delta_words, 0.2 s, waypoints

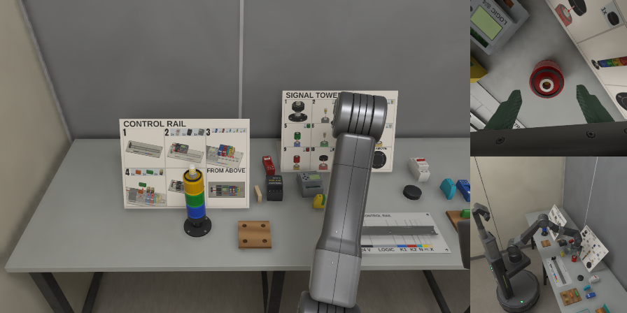R 403 819 933, -1 100 0, 53 0 85, 74. Base. Camera 918, 0 64 77, 100 0 0

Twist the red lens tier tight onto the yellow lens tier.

R left 1 down 5 near 1 B500500500
